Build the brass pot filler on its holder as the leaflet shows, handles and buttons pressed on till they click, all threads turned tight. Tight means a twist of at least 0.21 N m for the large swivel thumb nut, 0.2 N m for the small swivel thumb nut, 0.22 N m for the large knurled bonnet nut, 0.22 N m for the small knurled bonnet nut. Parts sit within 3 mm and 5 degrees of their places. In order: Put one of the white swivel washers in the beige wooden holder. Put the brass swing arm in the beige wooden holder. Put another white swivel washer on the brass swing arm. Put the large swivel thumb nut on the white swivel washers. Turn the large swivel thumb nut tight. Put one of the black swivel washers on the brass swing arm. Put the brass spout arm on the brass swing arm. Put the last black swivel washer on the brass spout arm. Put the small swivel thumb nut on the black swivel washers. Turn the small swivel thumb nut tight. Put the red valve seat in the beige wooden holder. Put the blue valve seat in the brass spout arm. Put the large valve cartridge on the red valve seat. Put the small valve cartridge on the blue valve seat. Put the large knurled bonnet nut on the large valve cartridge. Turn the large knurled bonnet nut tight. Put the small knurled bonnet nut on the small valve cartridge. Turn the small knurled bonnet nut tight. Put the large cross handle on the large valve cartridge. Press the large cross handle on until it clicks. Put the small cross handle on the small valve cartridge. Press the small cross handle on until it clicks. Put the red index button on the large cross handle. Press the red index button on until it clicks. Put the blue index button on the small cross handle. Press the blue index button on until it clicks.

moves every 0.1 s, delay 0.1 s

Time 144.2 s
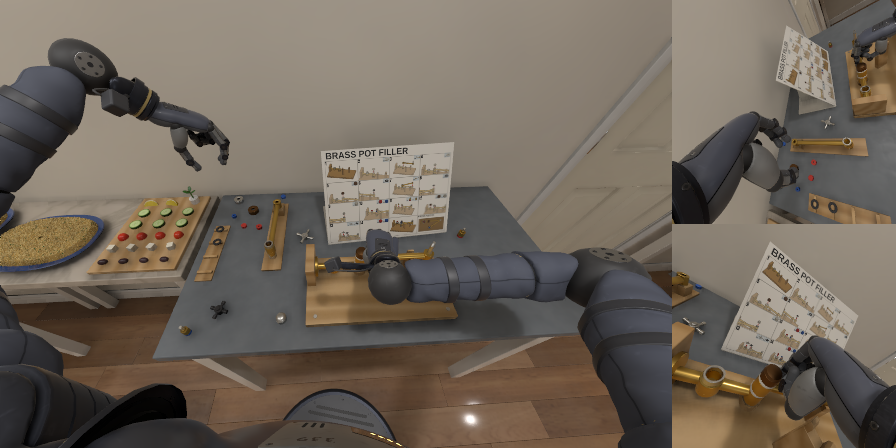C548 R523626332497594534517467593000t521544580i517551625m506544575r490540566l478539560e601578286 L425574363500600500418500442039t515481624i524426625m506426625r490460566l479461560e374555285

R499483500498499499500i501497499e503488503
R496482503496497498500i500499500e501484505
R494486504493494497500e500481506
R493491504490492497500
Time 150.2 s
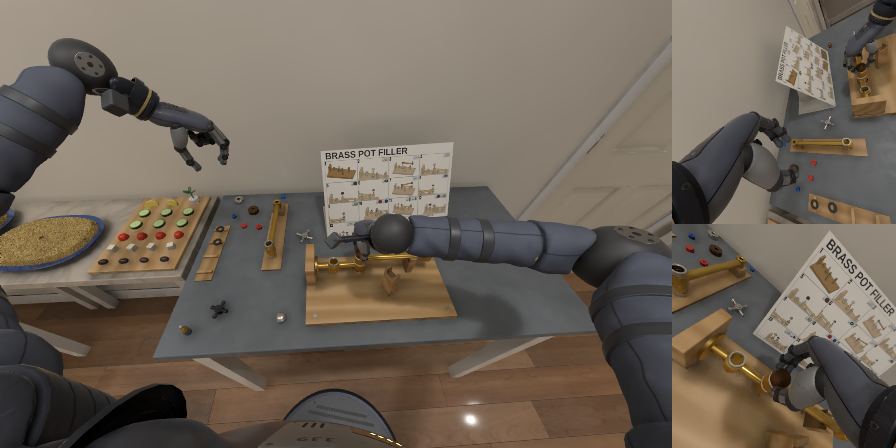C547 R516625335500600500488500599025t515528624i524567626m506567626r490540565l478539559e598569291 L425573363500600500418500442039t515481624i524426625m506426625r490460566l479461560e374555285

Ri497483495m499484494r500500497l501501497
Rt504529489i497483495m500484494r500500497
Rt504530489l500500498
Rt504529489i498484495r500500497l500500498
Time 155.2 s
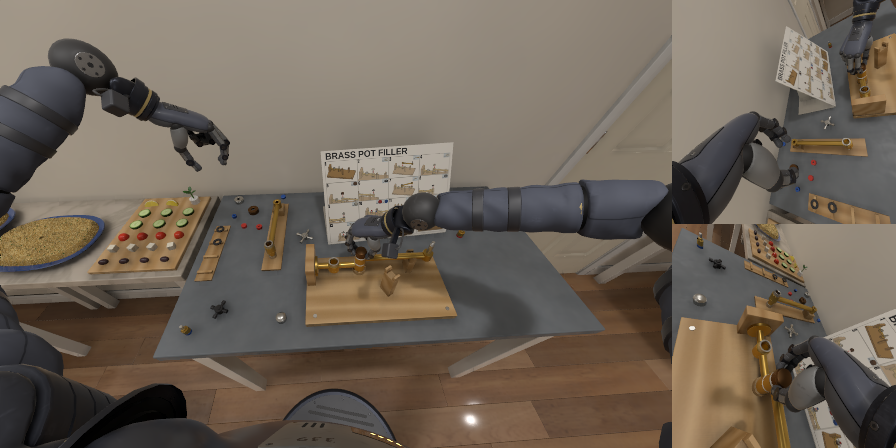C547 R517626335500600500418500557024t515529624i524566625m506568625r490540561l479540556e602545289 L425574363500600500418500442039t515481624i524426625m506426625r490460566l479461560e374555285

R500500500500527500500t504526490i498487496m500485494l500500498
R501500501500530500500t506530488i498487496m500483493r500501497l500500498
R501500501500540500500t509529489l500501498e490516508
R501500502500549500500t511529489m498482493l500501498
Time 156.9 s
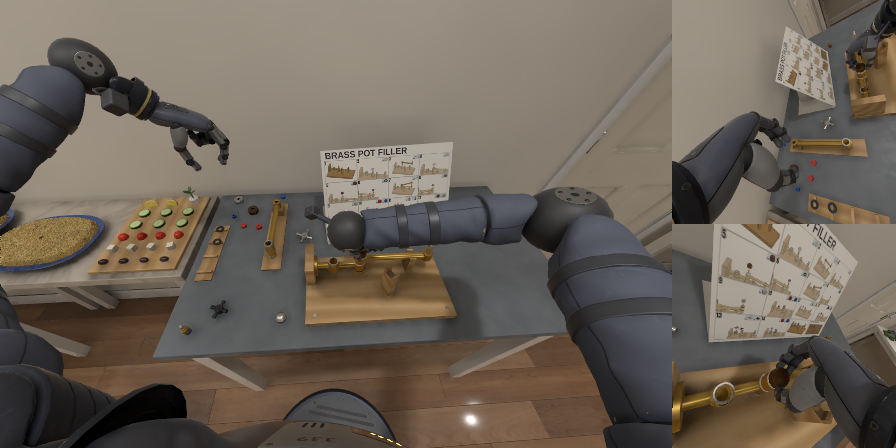C547 R517625335500600501559499581023t510528623i524567625m506565624r490543556l478542551e579560301 L425573363500600500418500442039t515481624i524426625m506426625r490460566l479461560e374555285

Rt500498500i500502500m500502500
Rt501497500i500504500m500503500
Rt502495500i500505500m500505500r500500501
Rt504494500m501507500r500497503l500499504
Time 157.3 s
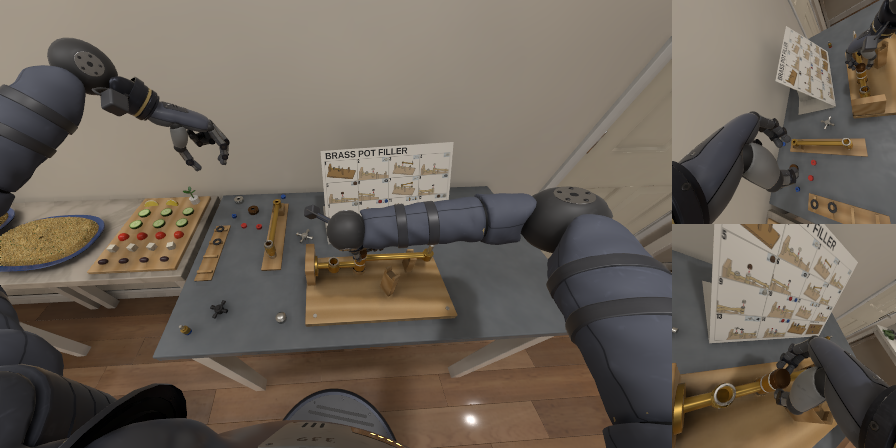C547 R516625335500600500560500580030t510524624i524571625m506568624r490543556l478542551e579560301 L425573363500600500418500442039t515481624i524426625m506426625r490460566l479461560e374555285

Rt504496501i500502500m501507501r500498506l500499503
R500500499500495500500m501502501r500499504l501498506
R500500499500477500500t502500501r500500503l501499504
R501500500500459500500t502506500i500495500m500496500r500500505l501499505e532485489
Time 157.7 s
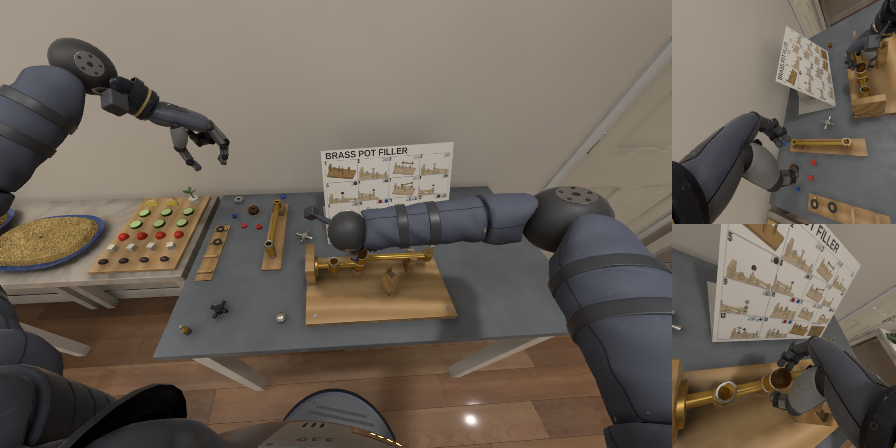C547 R516626335500600500547500588038t514520624i524573625m507573625r490541561l479539557e582559300 L425573363500600500418500442039t515481624i524426625m506426625r490460566l479461560e374555285

R502499500500451500500t501506500m500490500 Le499498499
R502499499500455500500t501506500i500495500m500495500
R501499498500473500500t500504500i500495500m500495500
R500500499t499500500i500497500m500499500
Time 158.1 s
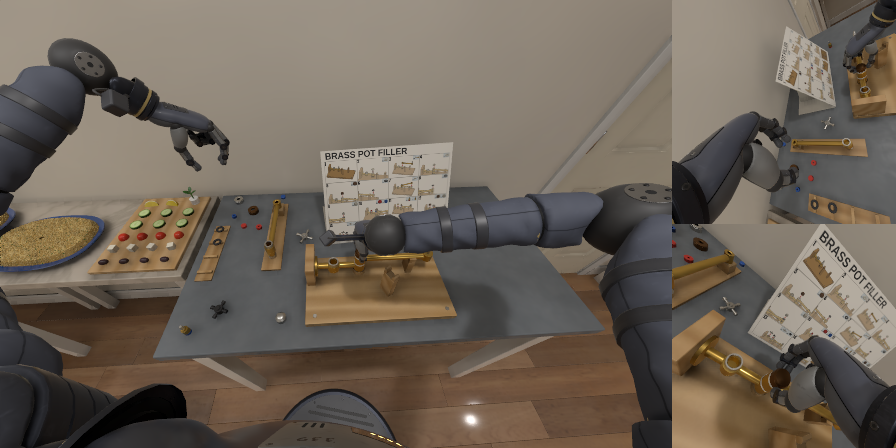C547 R516625335501600500490500599028t515526625i524568626m507568626r490540566l479539560e594553294 L425573363500600500418500442039t515481624i524426625m506426625r490460566l479461560e373555285

R498500500500498501500t500512497i499493498m499493497r500500499l500500499
Rt502524492i498488496m499487495r500500497l500500497
R500500498t504532487i497485495m499484493l501500497
R500500499500502500500t505531488r500500497
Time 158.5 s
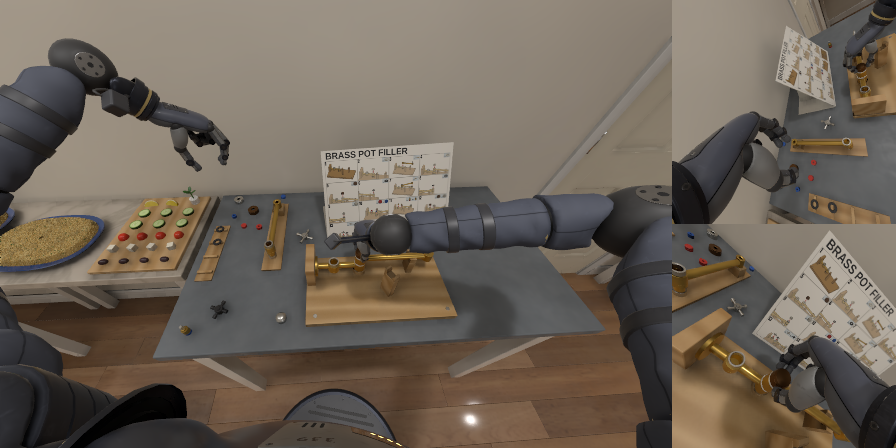C547 R516626335500600500488500599024t514528624i524567625m506566625r490540563l479539558e596554294 L425574363500600500418500442039t515481624i524426625m506426625r490460566l479461560e374555285

R499500499500509500500i498483494m500484493r500500497l501501497
R499500500500517500500i498483495
R500500500500520500500m499483493r500500497
R500500499500520500500t508530489i497485496r500501497l500500498e483502508
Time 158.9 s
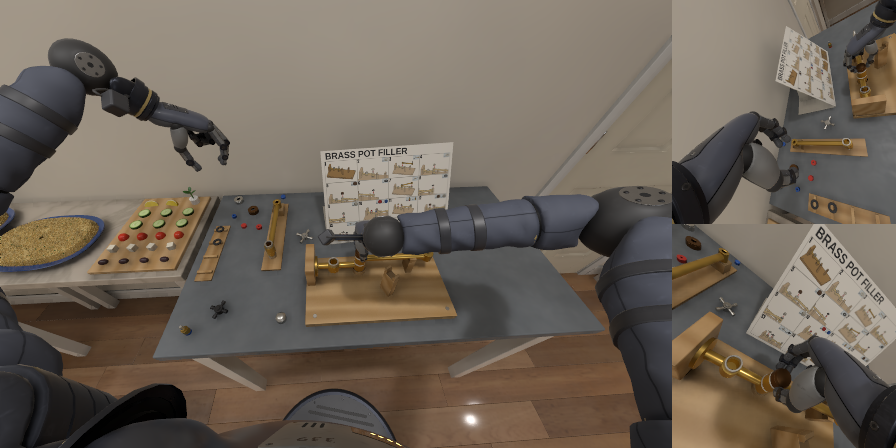C547 R516626335500600501508499600023t510528624i524565625m507567625r490540560l479540555e592556296 L425574363500600500418500442039t515481624i524426625m506426625r490460566l479461560e374555285

R500500499499521500500t510528490i498487496m499484494l500500498
R500500500499521500500t512526491r500501498l500500498
R501500500500520499500t512525491i497489496m500485494r500501498l500501498
R501500499500520499500t513524492
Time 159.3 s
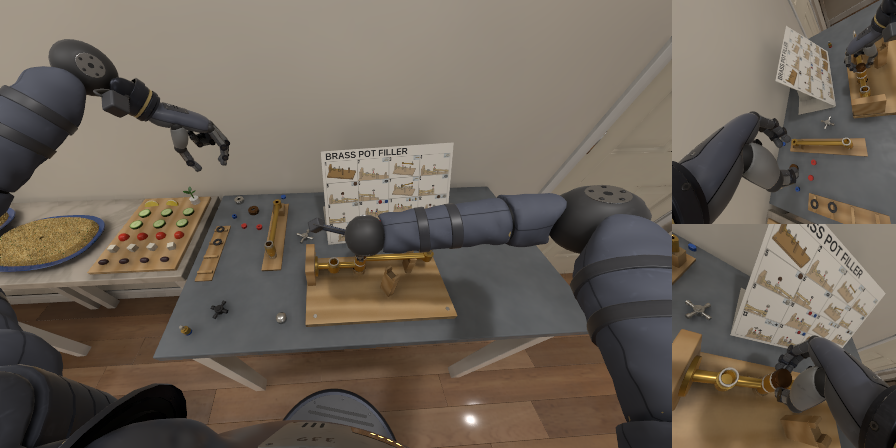C547 R516626335500600500537500593022t509528624i525564625m507567625r490541557l479540552e584558299 L425574363500600500418500442039t515481624i524426625m506426625r490460566l479461560e374555285

R501500499500521500500t513522493i497491497m499485495r499501499
R502500499500519500500t514522493i498492497r499501499l500501499e487505504
R503500498500512500500t515522493
R503500498t516522493m498484494r500501499
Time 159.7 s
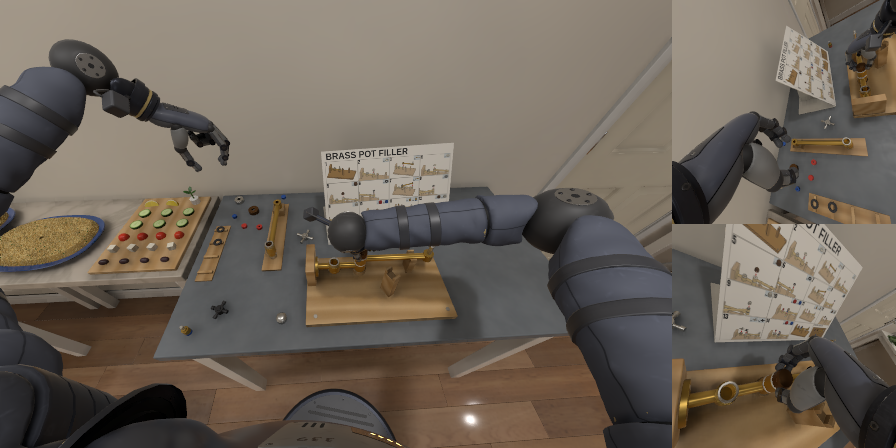C548 R516626335500600501558500581022t515529624i525563624m507569626r490542556l478542551e579560301 L425574363500600500418500442039t515481624i524426625m506426625r490460566l479461560e374555285

Rt509520493i497493498
Rt506521493m498483493
Rt506522492i497492497m499482492
Rt506523492
Rt505516495i498494498m499487495
Rt502505499i500498500m499496499
Rt500499500i500501500m500501500
Rt500498500i500502500m500502500
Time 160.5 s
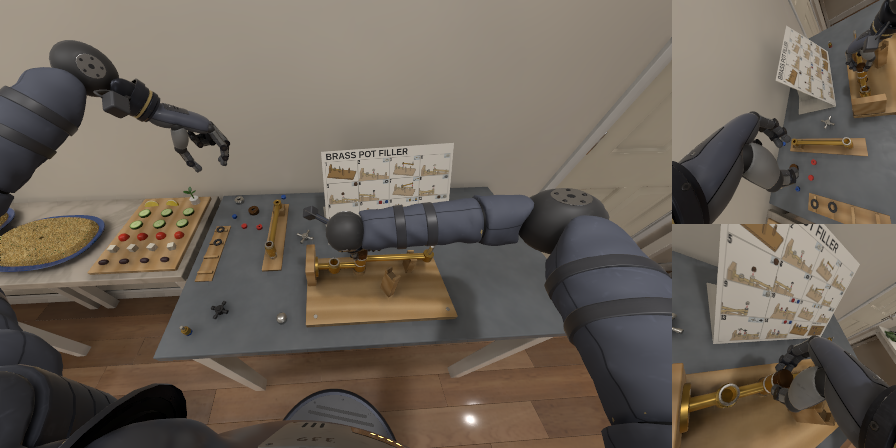C548 R516626335500600501559500581024t516528624i525564625m506570626r490543555l478542551e579560301 L425574363500600500418500442039t515481624i524426625m506426625r490460566l479461560e374555285

Rt500497500i499503500m500503500
Rt500495500i499503500m500504500
Rt499494500i499505500m500503500r500499502l500499501
R500500500i499506500m500501499r500498506l501498505
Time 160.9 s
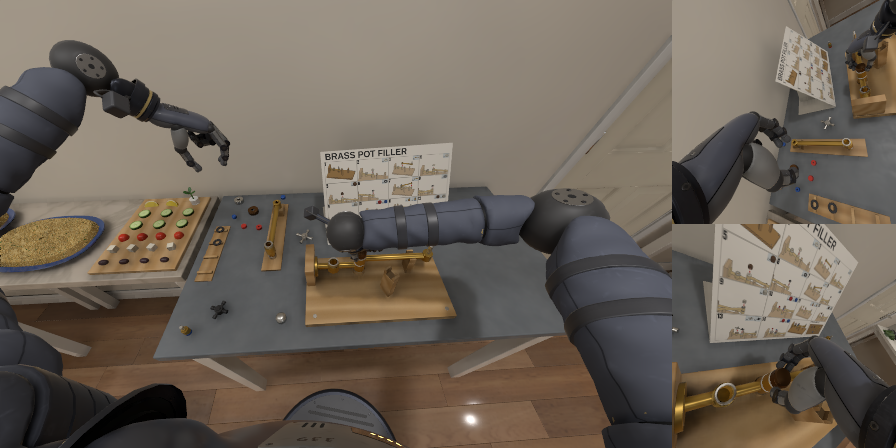C547 R516626335500600500559500581034t516523624i524569625m506574626r490543556l478542551e579560301 L425574363500600500418500442039t515481624i524426625m506426625r490460566l479461560e374555285

Rt499498500i499504500m500499499r500499504l500498504
Ri500501500r500499507l501499506
R500500500500495500500
R500500500500477500500r500499505l501499504
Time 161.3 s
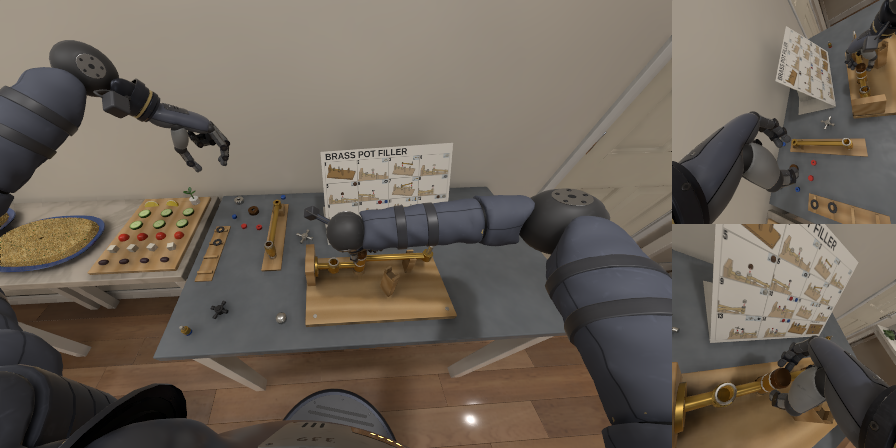C547 R516626335500600500557500582037t515521624i524573625m506573625r490541563l479540557e579560301 L425574363500600500418500442039t515481624i524426625m506426625r490460566l479461560e374555285

R501500500500459500500t500504500i500496500m500495500e532486489
R502499499500452500500t500510500i500490500
R502498499500455500500i500496500m500495500
R501499500500472501500t500503500i500496500m500495500
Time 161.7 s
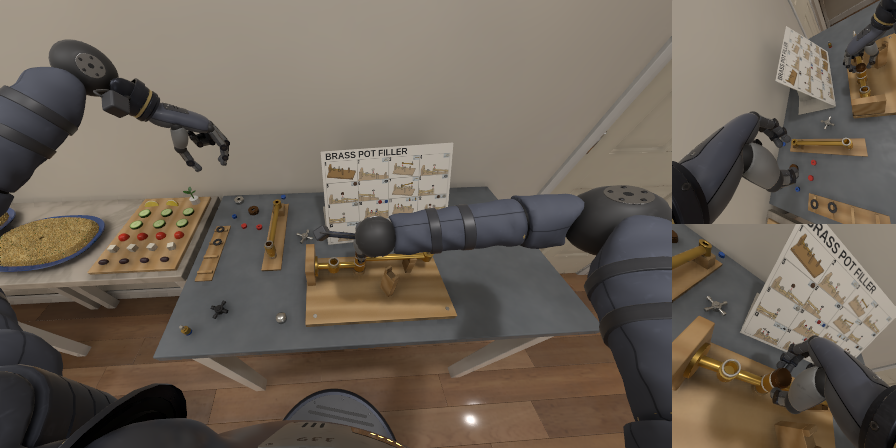C547 R516626335501600500497500600027t516527624i524568626m506569625r490540566l479539560e594555295 L425574363500600500418500442039t515481624i524426625m506426625r490460566l479461560e374555285

Rt499505499i499496499m500497499e508497496
Rt500516495i499489497m500492497r500500498l500501498
Rt501522493i498487497m500491496r500500497l501500497
R499499499
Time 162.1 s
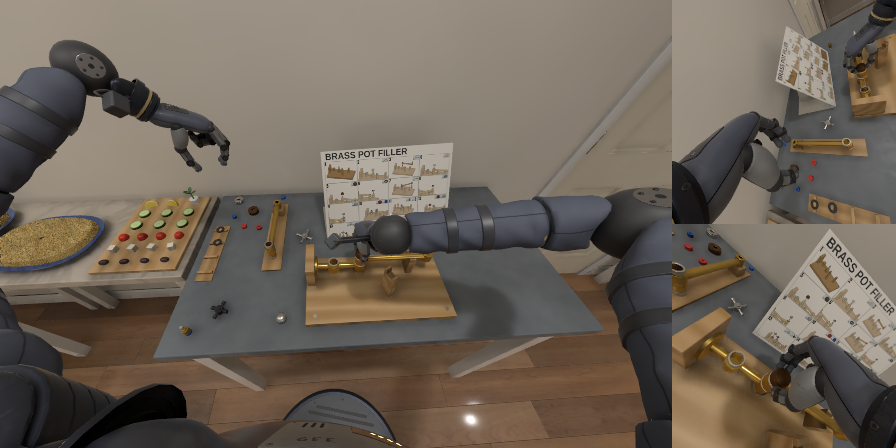C547 R517626335500600500488500599025t515527624i524567625m506567625r490540564l479539558e596554294 L425574363500600500418500442039t515481624i524426625m506426625r490460566l479461560e374555285

R499499499501502500500t502524491i498487496m499490496r500500497l501500497
R499499499500509500500t503526490i498485495m499489495r500500497
R499499500500516500500t503529488i498483494m499487494l500500498
R499499500500519500500t504521493i499488496m500490496r500500497l500500498e484502508
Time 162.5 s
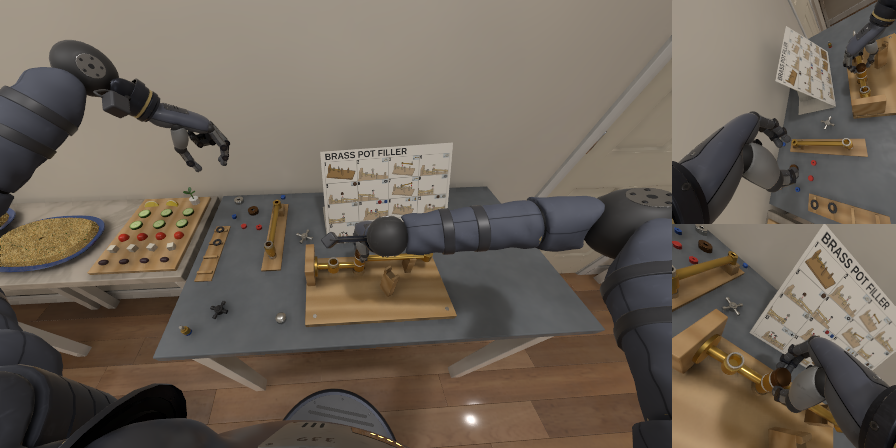C547 R516626335500600500501500600024t512528624i524566625m506567625r490540561l479539555e593556295 L425574363500600500418500442039t515481624i524426625m506426625r490460566l479461560e374555285

R500499500500520500500t506523492i498488496l500500498
R500499500500520500500t508526491i498487496m500487495r500501497l500501498
R500499500500520499500t509529489i497485496m499486495l500501498
R501499500500520499500
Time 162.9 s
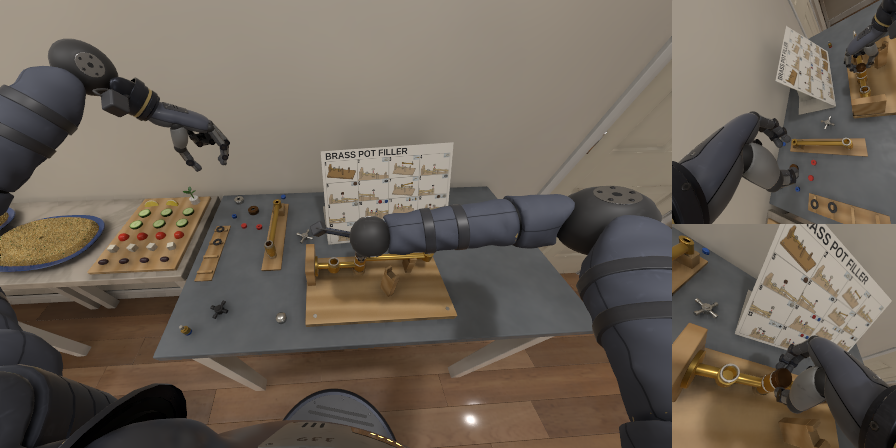C547 R516626335500600500530500595023t509529623i525565625m506568625r490541558l479540552e586557298 L425574363500600500418500442039t515481624i524426625m506426625r490460566l479461560e374555285

R501499500500521500500t512529489m499485494r499501499l500501499e484503506
R502499500500521500500t514528489i497487495l500501499
R502499499500519500500t515526490i497489495m500486494
R502499499499512500500t516525491i497490496m500486495r500501499l500501499
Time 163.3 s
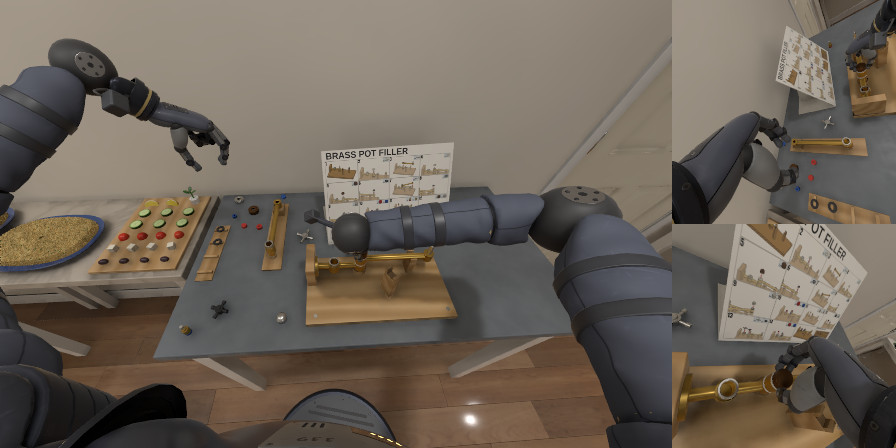C548 R516626335499600501556500583022t507529623i525563625m506569625r490541557l478541551e580560300 L425574363500600500418500442039t515481624i524426625m506426625r490460566l479461560e374555285

R503499499t517524492i497491497
Rt518525491i497490497m499484494r500502499
R503499499500501499500t519526490
hold
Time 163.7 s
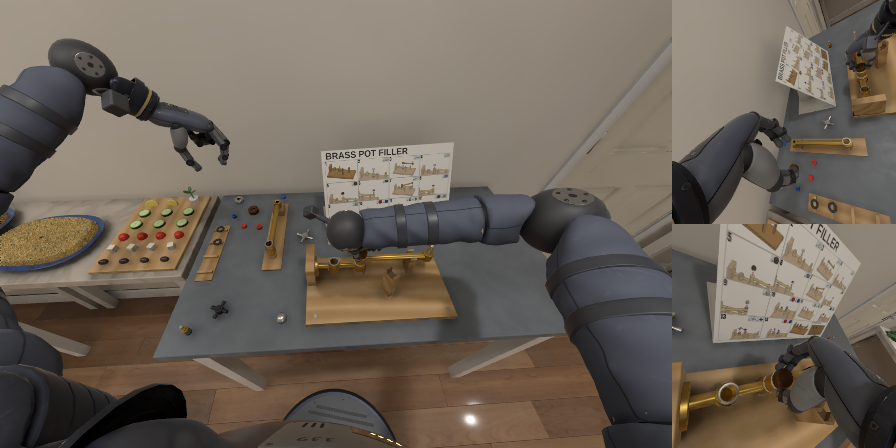C548 R516626335500600500558500581022t507529623i525564625m507569625r490543556l478542551e579560301 L425574363500600500418500442039t515481624i524426625m506426625r490460566l479461560e374555285

Rt520526490i496489496
Rt514518494i497492497m499489496
Rt504505499i499498499m500497499
R504500498t493499499i501501500m500501500
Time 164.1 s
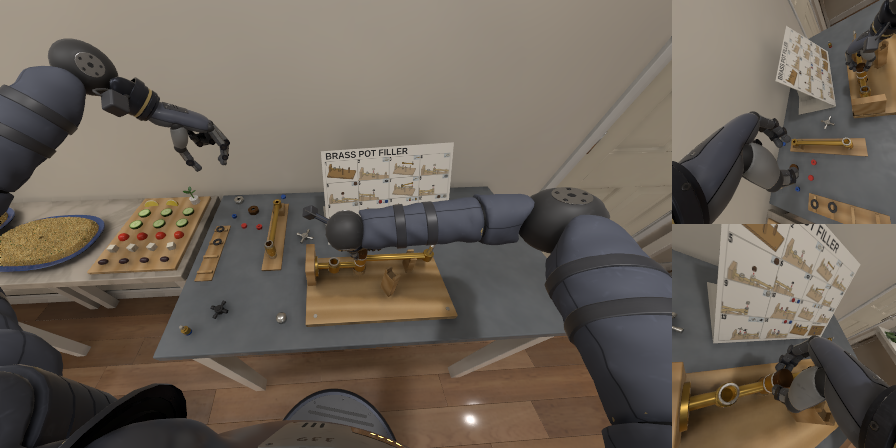C548 R516626335500600500558500581023t515529623i524563624m507569625r490543556l478542551e579560301 L425574363500600500418500442039t515481624i524426625m506426625r490460566l479461560e374555285

Rt492498499i501503500m500502500
Rt494497499i500504500m500503500
Rt497496500i500505500m500504500
Rt503494501i499506500r500499502l500499501
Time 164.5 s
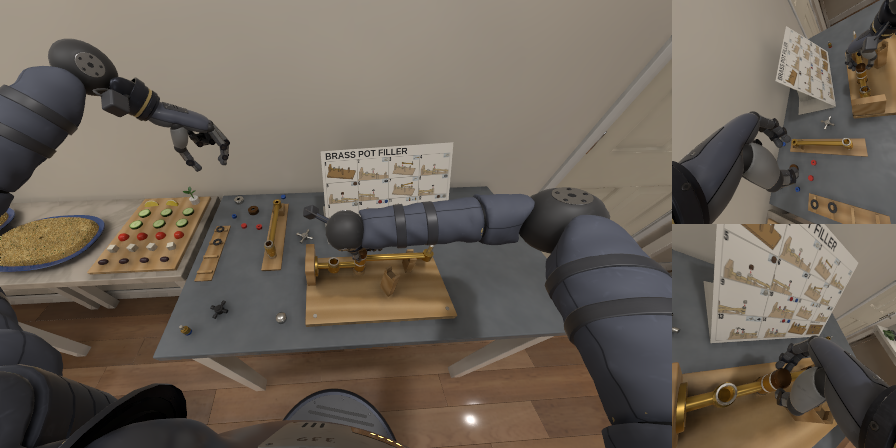C547 R516626335500600500559500580031t508525623i525568625m507573625r490543556l478542551e578560301 L425574363500600500418500442039t515481624i524426625m506426625r490460566l479461560e374555285

Rt505496502i499504501m499500500r500498506l501498505
Rt506498501r500498504l500498504
Rr500498507l501499506
Ri499500500
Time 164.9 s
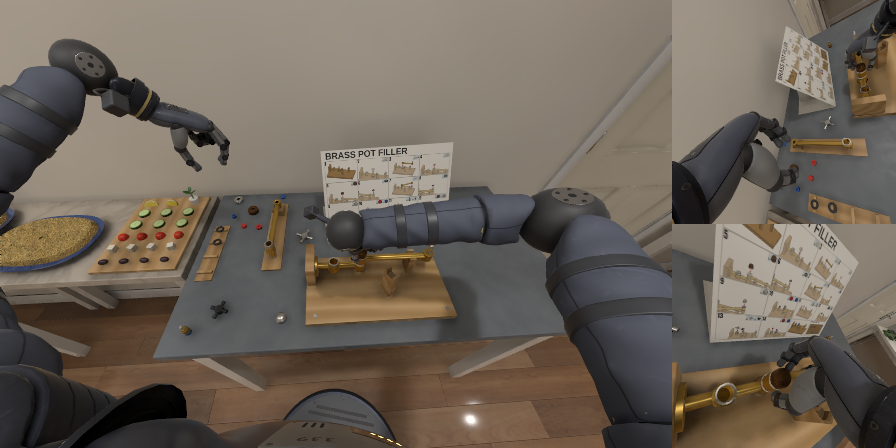C547 R516626335500600500559500581037t514521624i524573626m506573625r490541561l478539555e579560301 L425574363500600500418500442039t515481624i524426625m506426625r490460566l479461560e374555285

Rt501500500r500499505l501500504
Rr500500502
R500497500 L499501500500499500500t501499500i500501500
R500489500 L495507500500496500500t501492499i499504499m500503499r500500499l500499499
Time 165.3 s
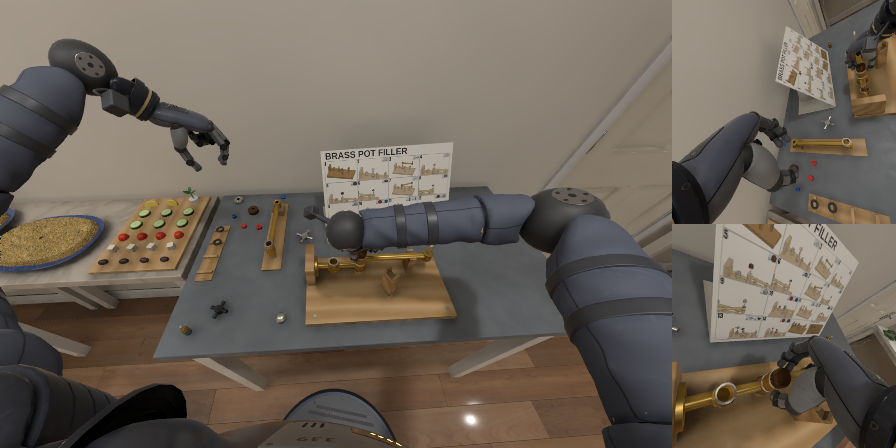C547 R516625335500600500559500581037t514521624i524573626m506573625r490540566l479539559e579560301 L425574363500600500419500442039t515481624i524426625m506426625r490460566l479461560e374555285

R502481500 L491515501500493500500t500497500i500503500m500503500r500499500l500499500
R507479499500498500500 L486525502501488500500t501490498i499505499m500505499r500500499l500500499
R516481497500495500500 L482533502500485500500t500501500i500499500m500499500r500500501l500500501
R531484495500491500500e539484485 L480537502500484500500i500499500m500500501
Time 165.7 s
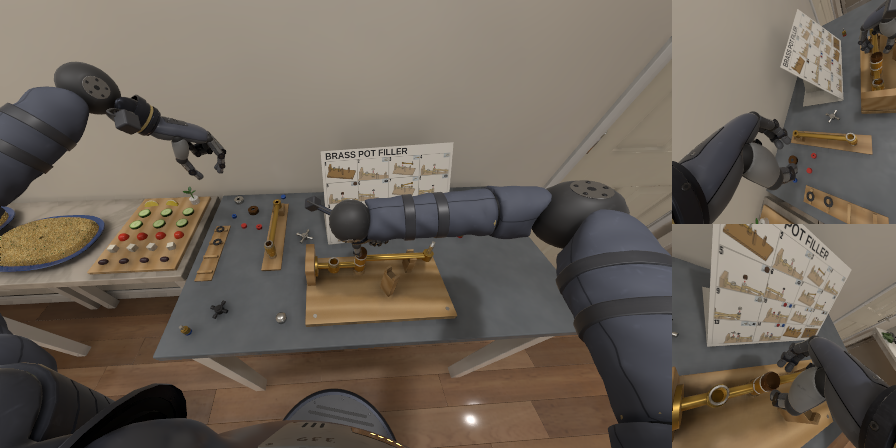C547 R520617334500600500556500583037t514521624i524573626m506573625r490540566l479539559e584555299 L419584364500600500429500429027t516473623i523431625m506430624r490460566l479461559e371557279

R544487492500488500500e552484476 L481539503500483500500m500499501
R551491489500486500500e558488467 L482539503500483500500
R552495488500485500500e560492459 L483540502501483500500r500500499
R551498486500484500500e556496452 L483541501501483500500
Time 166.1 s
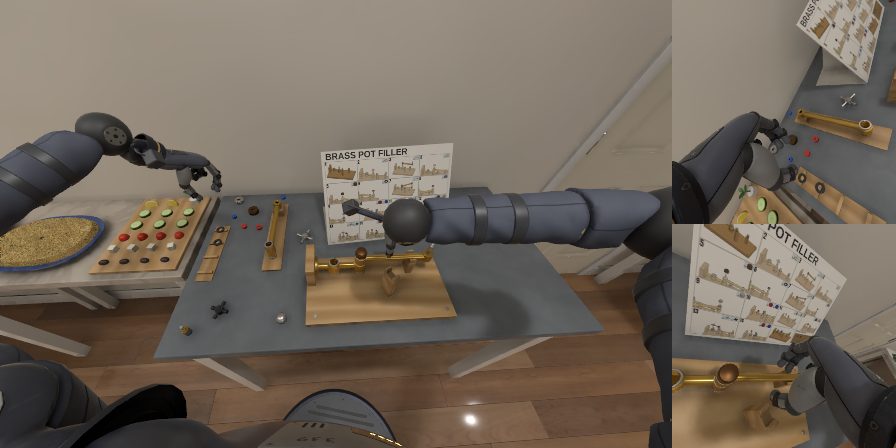C547 R540613330500600500538500592037t514521624i524573626m506573625r490540566l479539559e607550286 L411602365500600500450500414033t515477624i524429625m506429625r490460567l478461560e367558272

R550499485500484500500e553499445 L483540500500483500500
R550500483500485500500e550499438 L484540499500483500500
R551502481500485500500 L486539499500483500500
R550504479500485500500 L488539497500483501500
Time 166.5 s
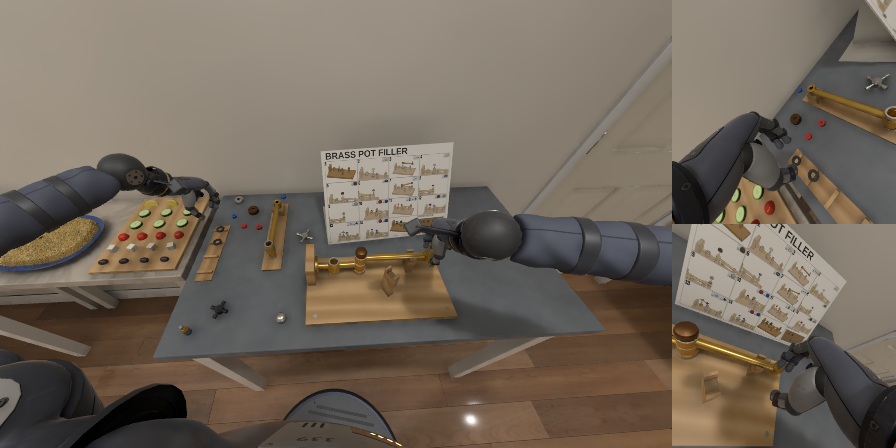C547 R562614323500600501515500599037t514521624i524573626m506573625r490540566l479539559e629550259 L404620365501600500474500404033t515477624i524429625m506429625r490460566l478461560e366560269

R549505478500485500500 L490537496500484501500
R548505476500484500500 L492533496501486500500
R547506473499484500500 L494528496501489500500
R545507471500485500500 L497521496500492500500
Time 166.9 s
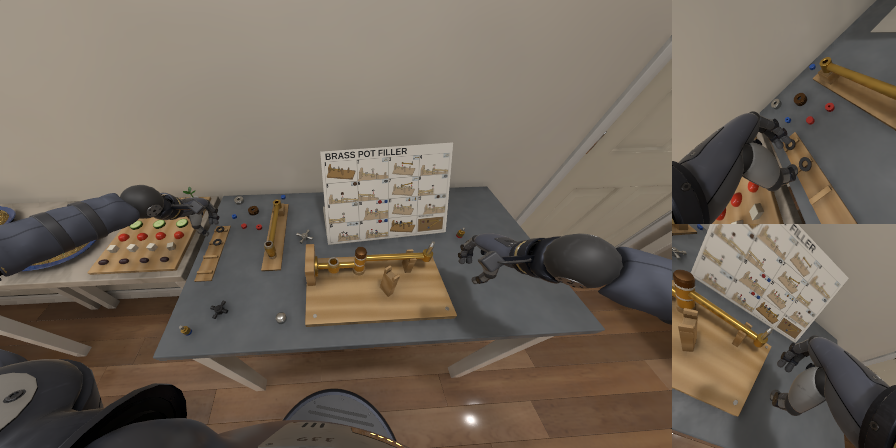C547 R583616312500600500491500600037t514521624i524573626m506573625r490540566l479539559e637554227 L400634364500600500494500400033t515477624i524429625m506429625r490460566l478461560e367562269

R544507470500485499500 L499514497500495500500
R543508468500485499500 L500507499
R541509467500485500500e489509447
R538510464500485500500e487509452 L500501500
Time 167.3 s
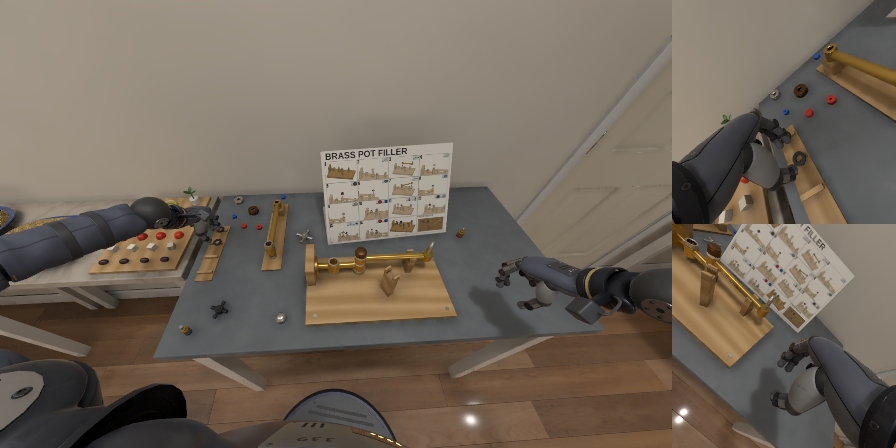C547 R601619298500600500470500595037t514521624i524573626m506573625r490540566l479539559e634557200 L400638363500600500499500400033t515477624i524429625m506429625r490460566l478461560e367563270

R535509462500485499500e485509458
R533510460499486499500e484509461
R530510460499487500500e484508466
R525509463500489500500
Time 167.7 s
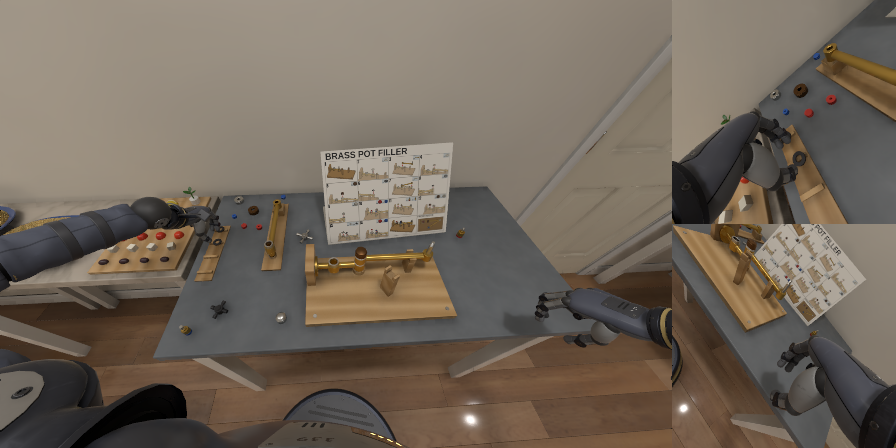C547 R616624280500600500451500587037t514521624i524573626m506573625r490540566l479539559e627561183 L400638363500600501499501400033t515477624i524429625m506429625r490460566l478461560e367563270

R519507468500491499500
R513506476499493499500
R508504485499496500500
R503502493500498500500
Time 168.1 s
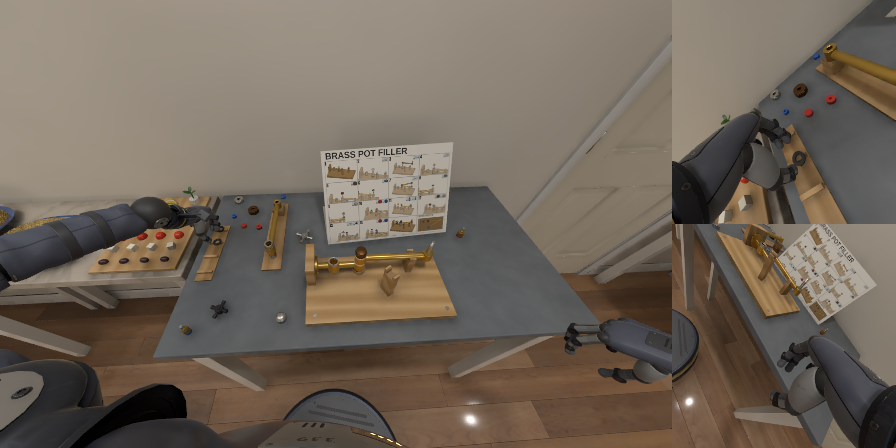C547 R622626270500600500443500582037t514521624i524573626m506573625r490540566l479539559e623562176 L400638363500600501499501400033t515477624i524429625m506429625r490460566l478461560e367563270

R501501498
hold
hold
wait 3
L500508500
